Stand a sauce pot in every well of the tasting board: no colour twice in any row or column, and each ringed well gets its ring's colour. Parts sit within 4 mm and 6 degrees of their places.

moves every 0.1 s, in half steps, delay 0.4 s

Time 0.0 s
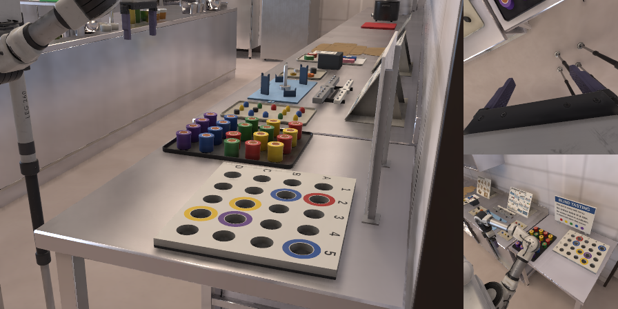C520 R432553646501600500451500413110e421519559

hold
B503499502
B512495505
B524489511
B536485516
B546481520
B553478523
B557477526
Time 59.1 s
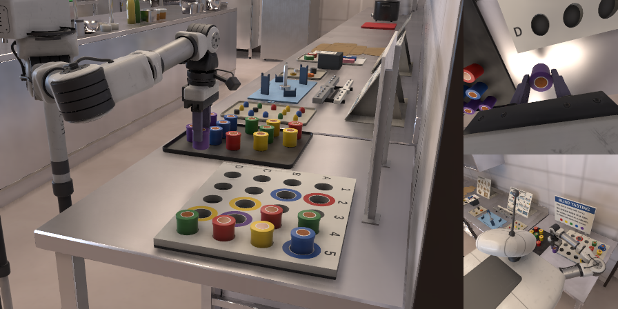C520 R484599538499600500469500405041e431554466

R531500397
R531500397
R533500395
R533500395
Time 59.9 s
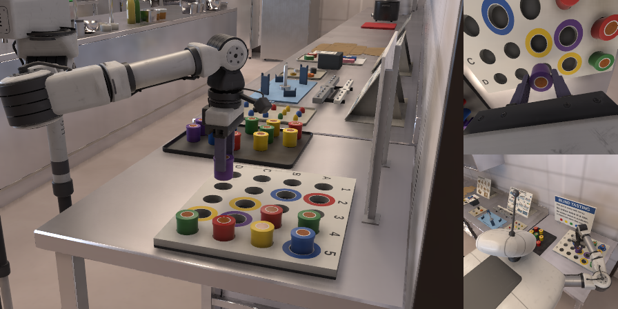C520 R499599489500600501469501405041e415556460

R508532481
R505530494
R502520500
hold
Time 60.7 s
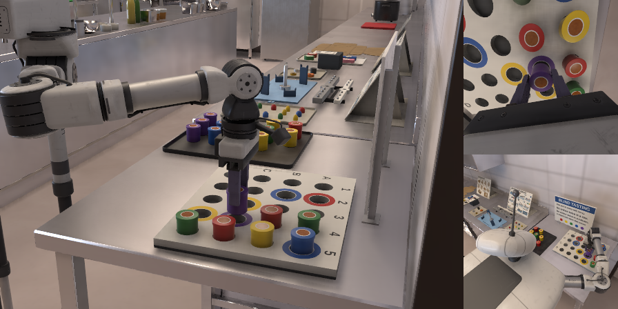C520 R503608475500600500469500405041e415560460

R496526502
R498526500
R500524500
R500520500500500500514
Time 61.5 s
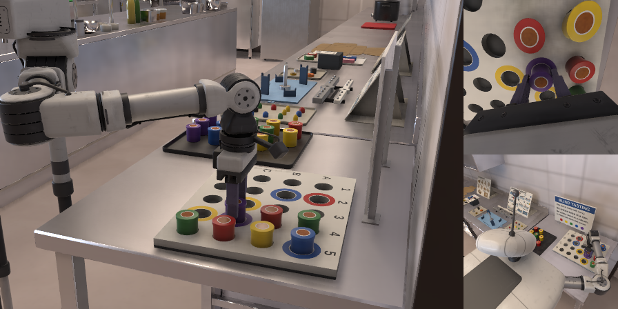C520 R503615475500600500469500405041e414564460

hold
hold
hold
R500476502
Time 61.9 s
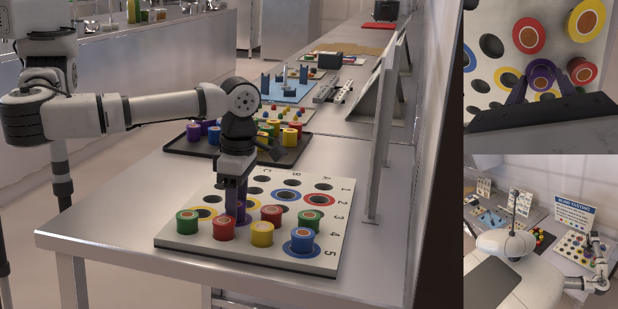C520 R503615475500600500469500405055e414564460

R501452508
R506450537
R511464567
R517482590
R518494598
R517498604e552500517
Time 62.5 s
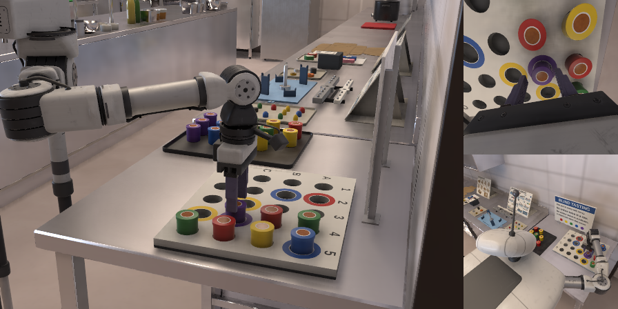C520 R504607481500600500469500405055e415560460

R517500604e554502520
R517500604e560504524
R517500604e561496528
R517500606e563494533
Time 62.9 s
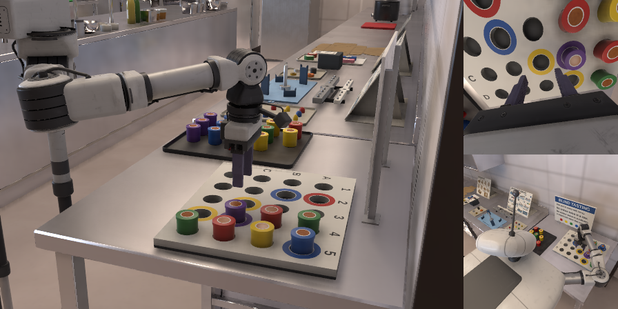C520 R507605502500600500469500405055e425558463

R519500605
R519500605
R517500604
R517500604
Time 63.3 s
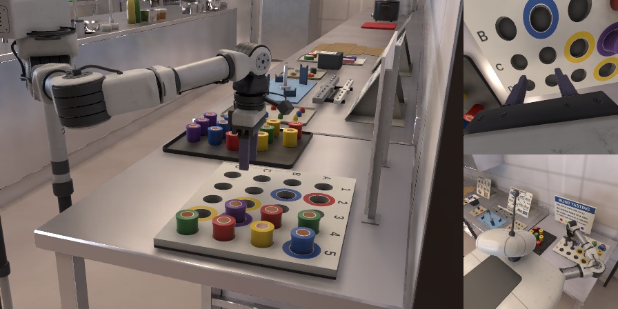C520 R511605522500600500469500405055e438558469

R517500604
R517500604
R519500605
R519500605
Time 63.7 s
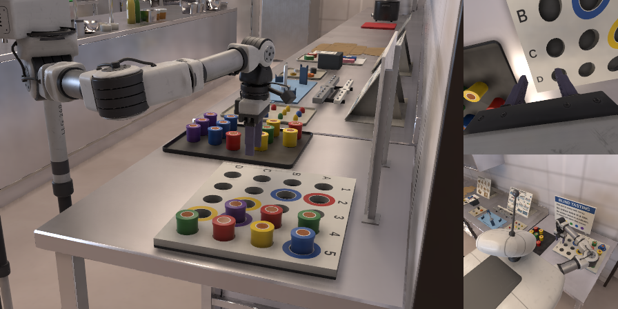C520 R515605548500600500469500405055e453556480

R518500602
R516500596
R515500588
R511500569
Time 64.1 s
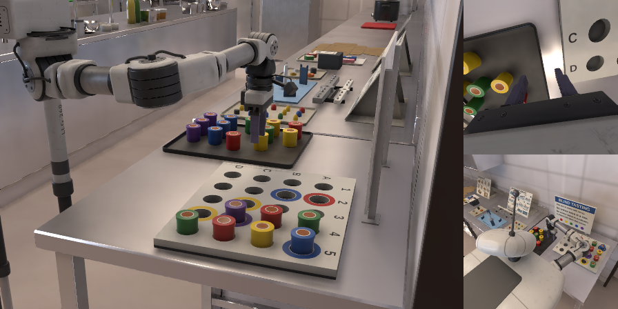C520 R519605571500600500469500405055e467555495

R507502547
R504512522
R501520506
R500516500
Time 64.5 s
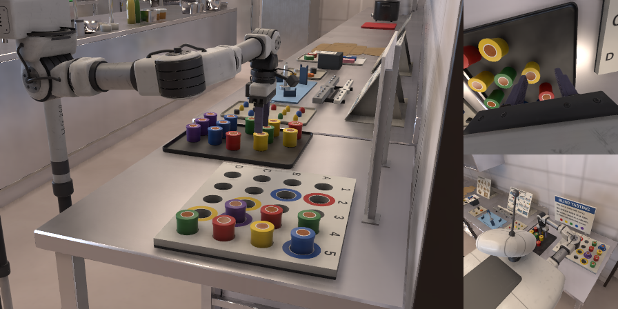C520 R522605587500600500469500405055e476554510

hold
hold
hold
R500526498
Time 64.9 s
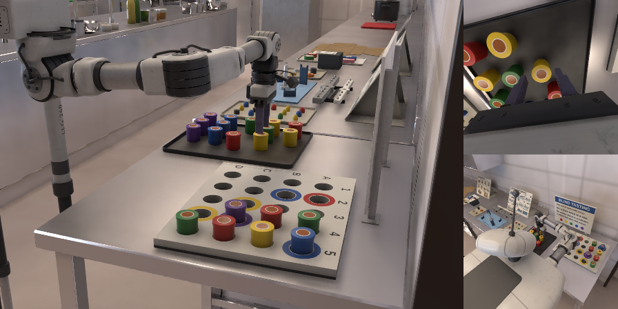C520 R522608590500600500469500405055e477555512

R500550498500500500461
R500544498
R500522500
hold
R498502500
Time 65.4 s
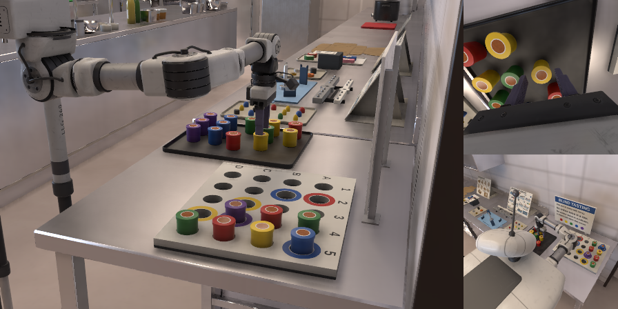C520 R522612590500600500469500405055e477558511

R500500500500500500490
R500500500500500500490
R500498500500500500490
R500480500e500498500
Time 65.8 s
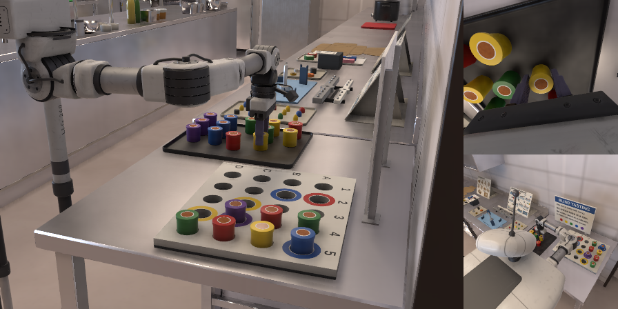C520 R522617590500600500469500405041e477560511

R500460500
R498438496
R495426485
R487438454
R476460423
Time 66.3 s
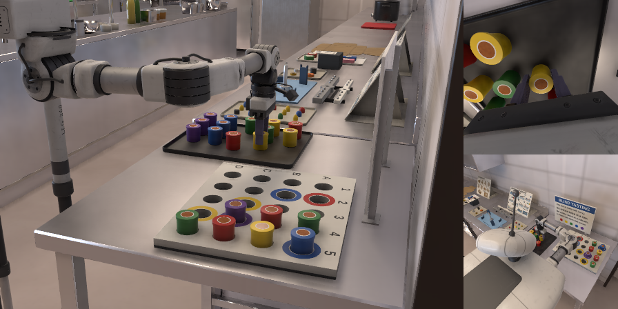C520 R522612590500600501469501405041e477558511

R470482404
R466494400
R466500402
R466500402
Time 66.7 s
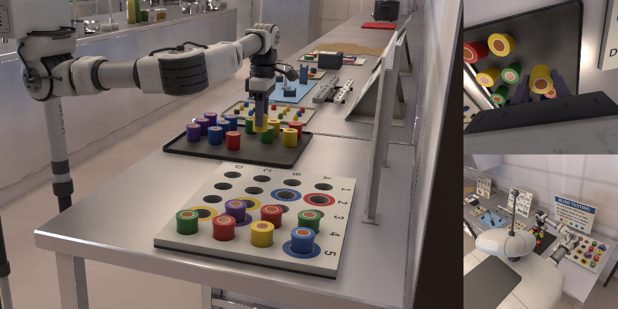C520 R520601583501600500469501405041e472552503

R466500400
R468500400
R468500402
R468500402e427516446
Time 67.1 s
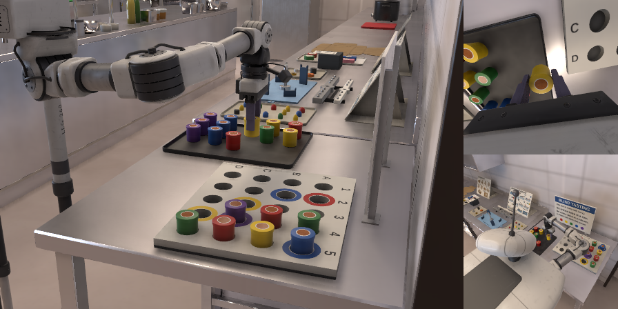C520 R512599559501600500469501405041e459553486

R466500400
R466500400
R468498400e416484461
R468498402e413472467
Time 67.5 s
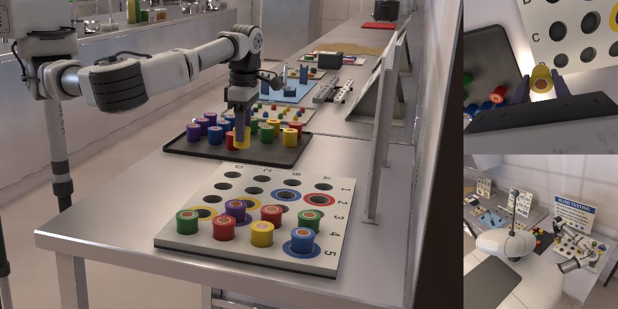C520 R506599540500600500469500405041e443555472

R466498402e418484474
R466500400
R468500400
R468502402
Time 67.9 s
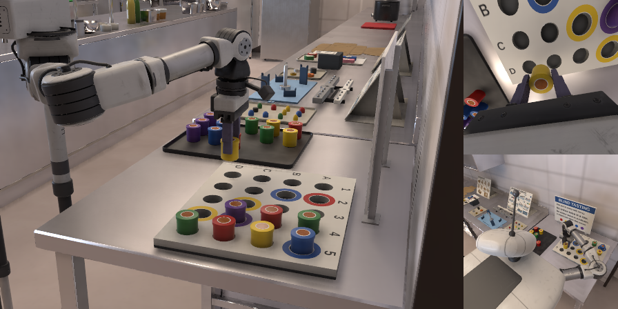C520 R498599515500600500469500405041e424553463

R469508408
R474514419
R482522444
R491528469
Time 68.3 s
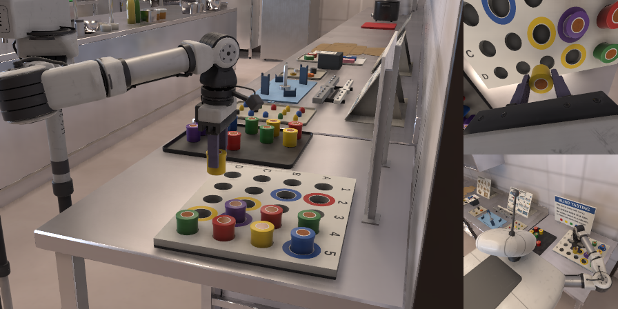C520 R491599496500600500470500405041e408555459

R497530488
R498526498
R498516500
hold
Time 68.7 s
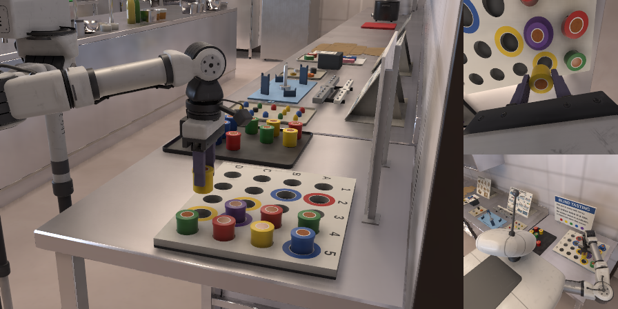C520 R486604481500600500469500405041e400558458

hold
hold
R500516502
R500534502
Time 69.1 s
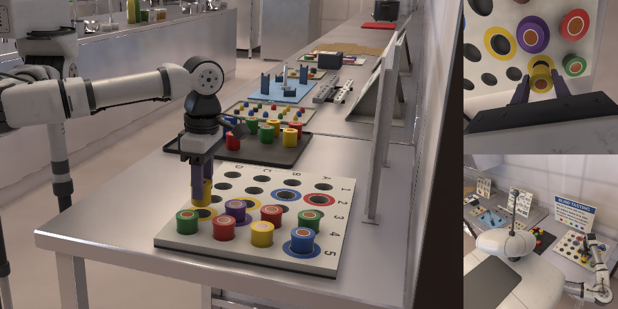C520 R486608480500600500469500405041e399560458

R500540502
R500534500500500500514
R498520500
R500508500
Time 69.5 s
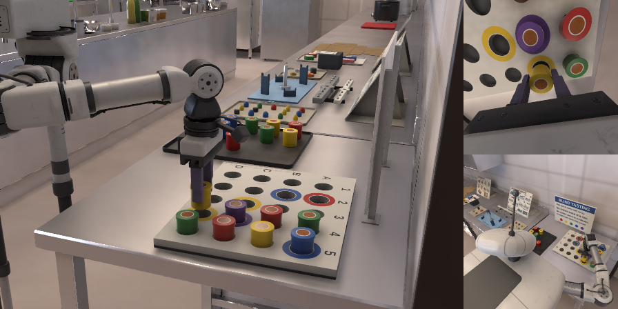C520 R486611481500600500469500405041e399562458

hold
hold
hold
R500474500
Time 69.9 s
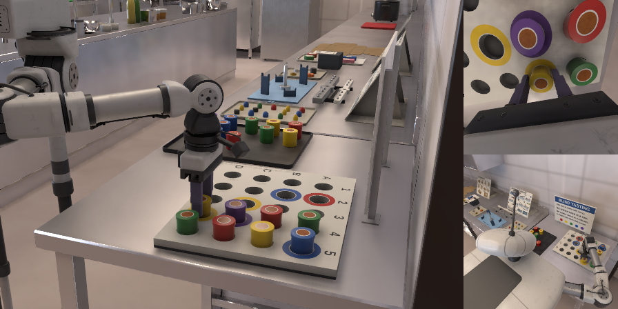C520 R486616481500600500469500405055e399564458

R499452506
R497448532
R493460564
R491476588
R490490599
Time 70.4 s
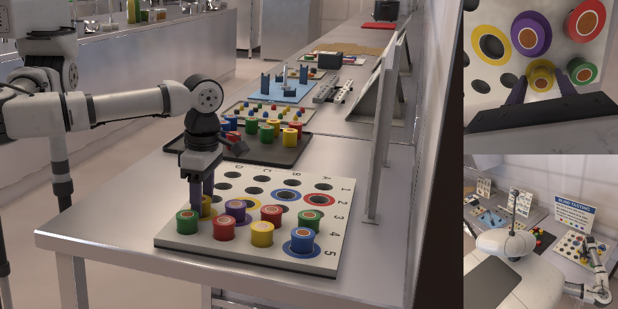C520 R486611481500600500469500405055e399561458

R489498605
R491500606
R491500606
R489500605
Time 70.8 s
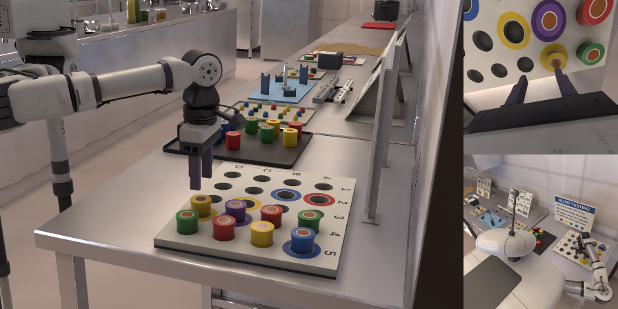C520 R484605498500600500469499405055e404557458

R489500603
R491500604
R489500605
R489500605
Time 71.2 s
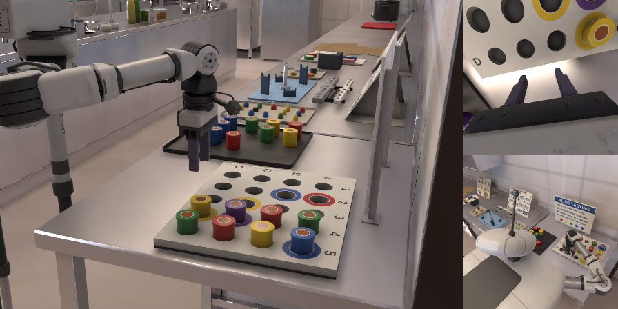C520 R482605519500600499469499405055e416555461

R491498606
R489500605
R489500605
R491500604
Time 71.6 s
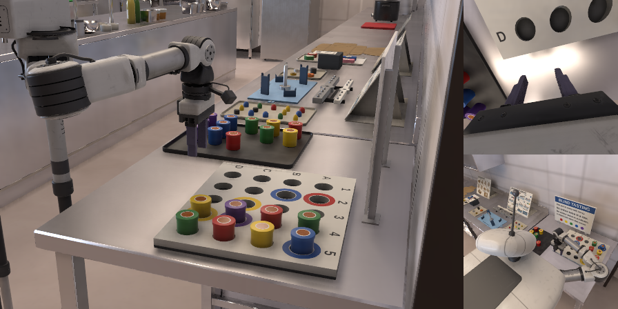C520 R480605541500600499469499405055e433551467

R491500604
R489500605
R489500605
R489500603
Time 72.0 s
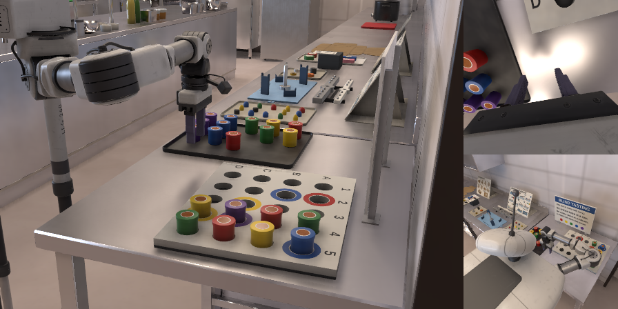C520 R478605565500600500469500405055e453548481

R492500598
R493500588
R493500568
R495502548
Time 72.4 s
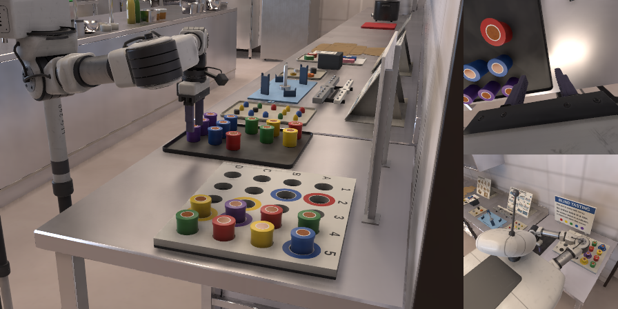C520 R476605587500600500469500405055e469545500

R498512524
R499520508
R500516500
hold
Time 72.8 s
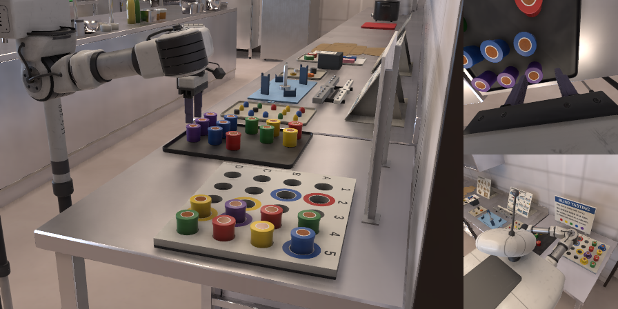C520 R474605605500600500469500405055e476544515

hold
hold
R500526500
R502550502498500500461
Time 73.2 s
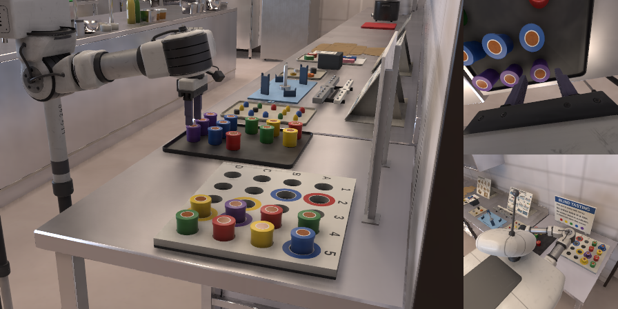C520 R474608607500600500469500405055e477545516

R500542502e508526505
R500522502
R500508500
R500506500500500500490
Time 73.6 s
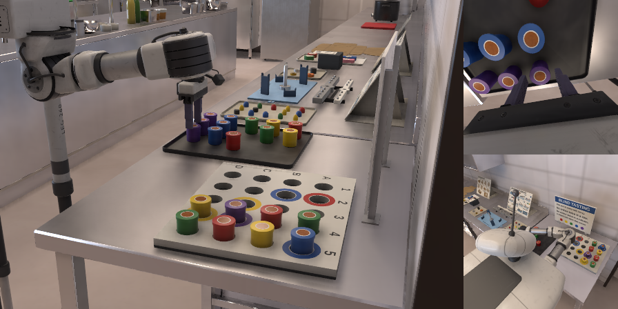C520 R474614607500600500469500405055e478547517

R500506500500500500490
R500502500500500500490
R500484500
R502462498
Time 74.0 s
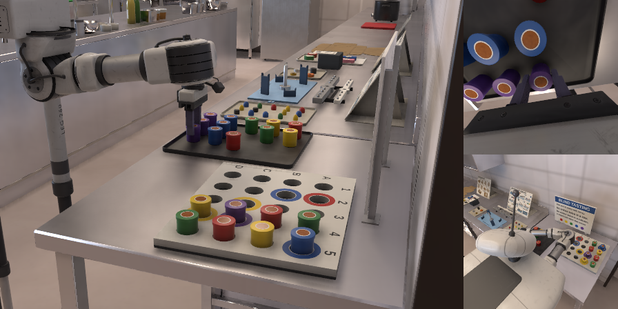C520 R474616607501600500469500405041e478550517

R505438494
R508426485
R525440454
R542462424
R552484409
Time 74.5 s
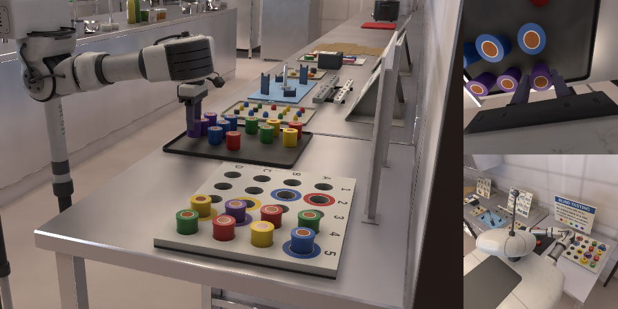C520 R475606606501600500470500405041e477546516

R552496407
R552500407500500500500
R552500405
R552500405
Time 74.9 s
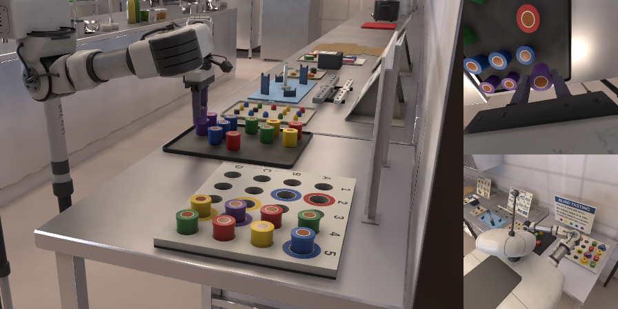C520 R482599592500600500469500405041e470544503

R552500405
R552500405
R552500405
R552500407
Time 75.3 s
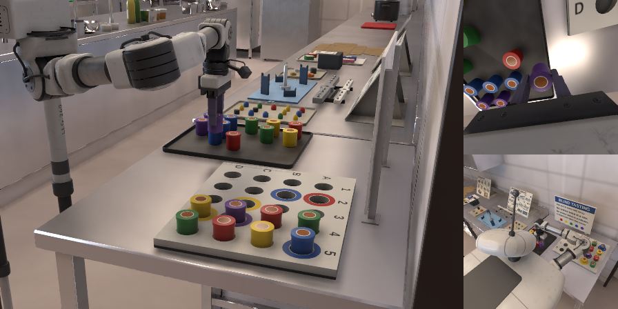C520 R495599569500600500470500405041e460547488

R552500407
R552500405
R552500405
R552500405
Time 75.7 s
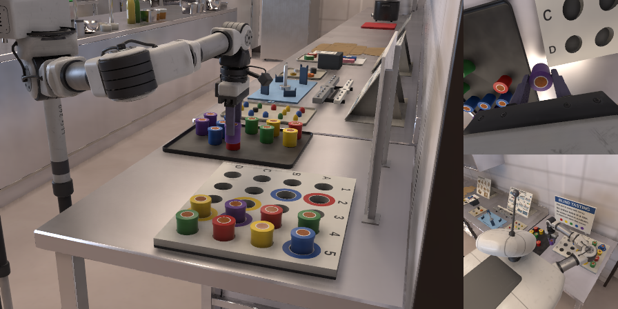C520 R505599551500600500470500405041e451549479

R554500405
R554500407
R552502407
R552502405
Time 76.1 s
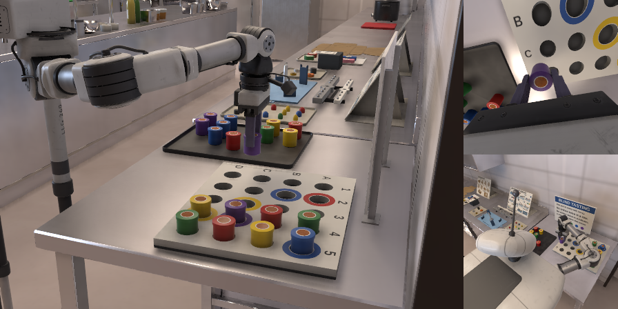C520 R516599530500600500470500405041e445551475

R552500405
R552500407
R552502409
R549508413
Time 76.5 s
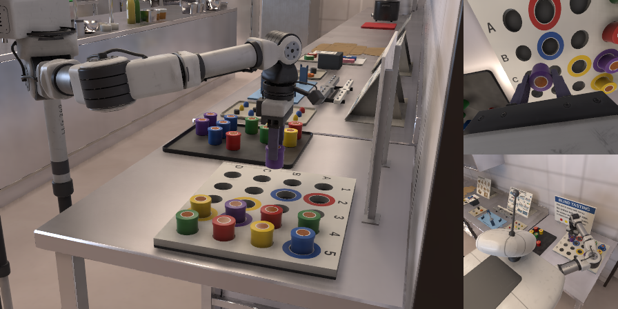C520 R527599509500600500469500405041e445552474

R544514422
R532522447
R517528474
R507530491
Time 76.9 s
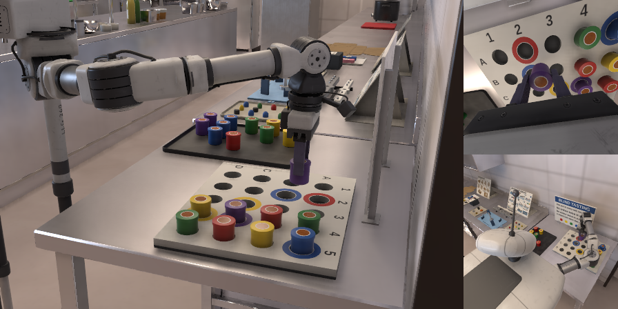C520 R539600487499600501469500405041e450553477

R502526498
R502516502
hold
hold
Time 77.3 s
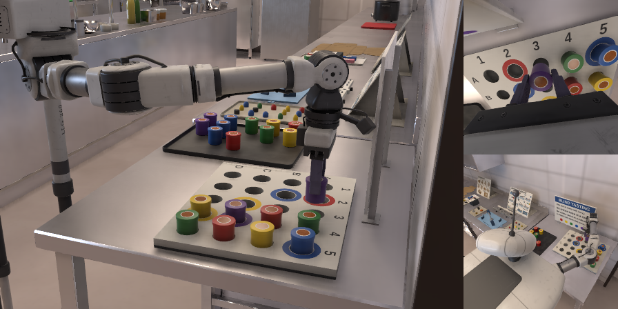C520 R543605481500600500469500405041e453556479

hold
R498514502
R498528502
R500534500
R500532500500500500514
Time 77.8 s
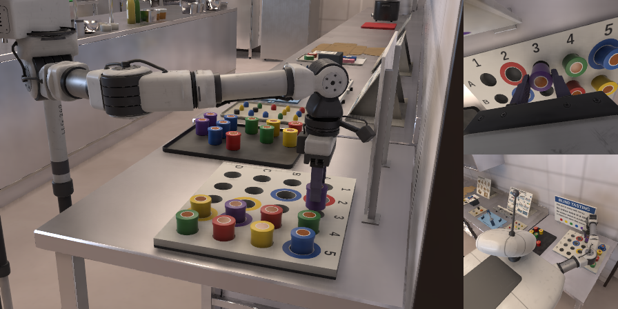C520 R543607482500600500469500405041e453557479

R500520500
R500506500
hold
hold
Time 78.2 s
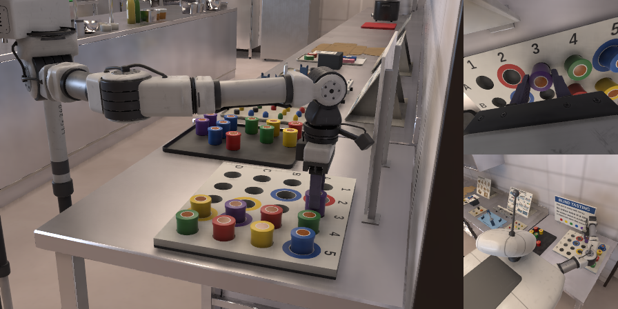C520 R543613482500600500469500405041e452560479

hold
hold
hold
R500476502
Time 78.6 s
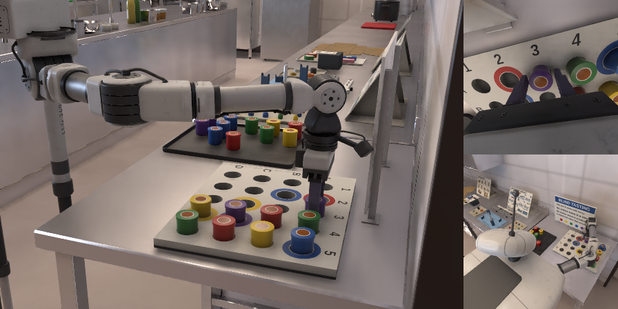C520 R543615482500600500469500405055e452560479

R499454510
R494452536
R491466563
R491480586
R490492599
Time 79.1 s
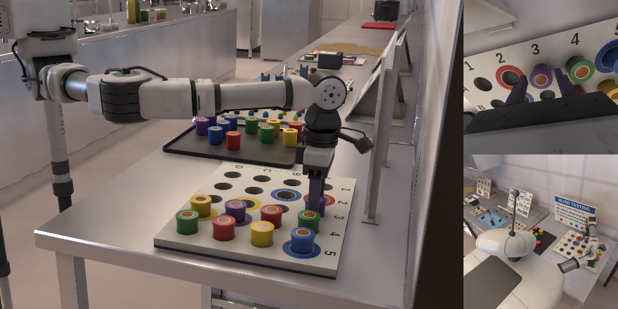C520 R543610483500600500469500405055e452558479

R487498603
R487500603
R487500603e522506518
R487500603
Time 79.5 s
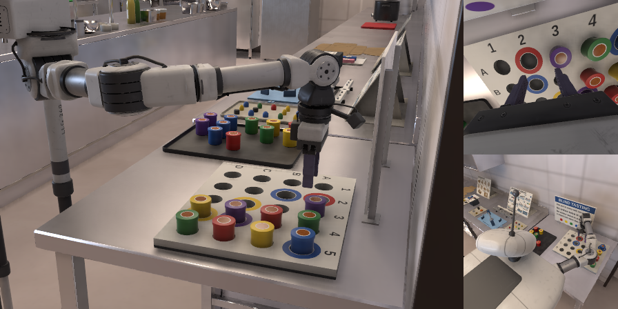C520 R540605503500600500469500405055e453555479

R487500605
R487500603
R489500603
R489500603
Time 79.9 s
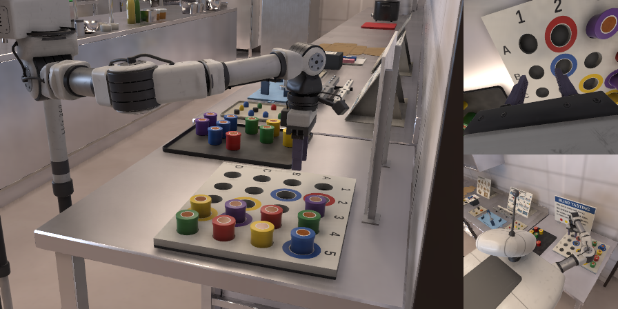C520 R537605525500600500469500405055e457556483

R487500603
R487500603
R487500603
R487500603
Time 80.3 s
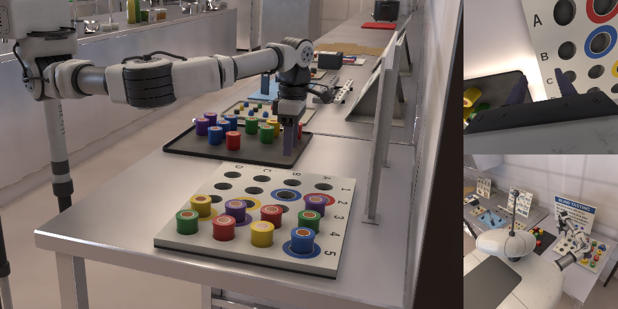C520 R535605545500600500469500405055e464555490

R488500601
R490500601
R490500601
R488500601
